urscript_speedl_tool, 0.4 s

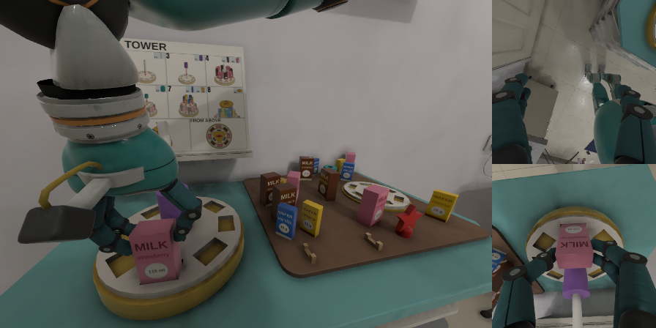R -119 155 177, -5 96 26, -99 -1 -16, 42, tips 0 -29 145, 12 30 146, -12 30 146. L -384 -59 -111, 0 100 0, 82 0 57, 126, tips 0 75 145, 12 -74 147, -12 -74 147. Base. Head -35 18. Camera 263, 0 31 95, 100 0 0

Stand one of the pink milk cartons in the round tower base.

speedl(in_tool([0.000, 0.000, 0.000, 0.00, 0.00, 0.00]), a=5) # right
rq_move(157) # right
set_thumb([0.000, -0.046, 0.012]) # right
set_index([0.000, 0.040, 0.006]) # right
set_middle([0.000, 0.040, 0.007]) # right
speedl(in_tool([0.000, 0.000, 0.000, 0.00, 0.00, 0.00]), a=5) # left
rq_move(0) # left
set_thumb([0.000, 0.000, 0.000]) # left
set_index([0.000, 0.000, 0.000]) # left
set_middle([0.000, 0.000, 0.000]) # left
set_base([0.000, 0.000, 0.000])
set_head([0.00, 0.00])
